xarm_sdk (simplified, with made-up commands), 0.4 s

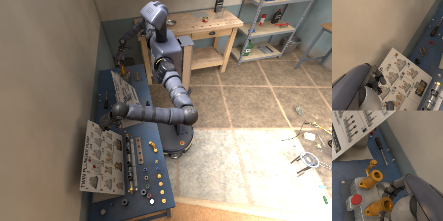R 389 -426 944, -1 -1 -100, 72 69 -1, 24, tips 14 27 124, 24 65 126, 6 66 125, -10 43 56, -22 42 51. L 419 460 1153, 0 0 -100, -88 48 0, 23, tips 17 -21 106, 16 -73 108, 6 -44 74, -10 -40 66, -21 -39 60. Base. Camera 220 984 1860, -11 -62 -77, -98 22 -4
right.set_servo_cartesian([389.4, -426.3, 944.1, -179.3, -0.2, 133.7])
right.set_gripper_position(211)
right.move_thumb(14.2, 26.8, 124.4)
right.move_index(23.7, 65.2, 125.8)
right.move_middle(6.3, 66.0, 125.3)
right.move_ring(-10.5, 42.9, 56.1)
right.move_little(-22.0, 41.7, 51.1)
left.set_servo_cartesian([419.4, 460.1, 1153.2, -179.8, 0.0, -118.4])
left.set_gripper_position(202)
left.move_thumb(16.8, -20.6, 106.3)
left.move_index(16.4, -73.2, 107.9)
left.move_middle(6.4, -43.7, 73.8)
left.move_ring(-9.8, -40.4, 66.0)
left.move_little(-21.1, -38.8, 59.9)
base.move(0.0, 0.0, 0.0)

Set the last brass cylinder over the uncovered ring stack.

right.set_servo_cartesian([389.2, -427.0, 942.1, -179.0, 0.0, 133.5])
right.set_gripper_position(0)
right.move_thumb(16.2, 42.3, 119.4)
right.move_index(22.2, 56.7, 123.3)
right.move_middle(6.3, 59.1, 122.8)
right.move_ring(-10.7, 43.2, 56.0)
right.move_little(-21.6, 41.7, 51.0)
left.set_servo_cartesian([419.6, 460.1, 1153.2, -179.8, 0.0, -118.4])
left.set_gripper_position(203)
left.move_thumb(16.9, -20.7, 106.3)
left.move_index(16.3, -72.7, 107.6)
left.move_ring(-9.8, -40.4, 65.7)
left.move_little(-20.9, -38.7, 59.9)
base.move(0.1, 0.0, 0.0)
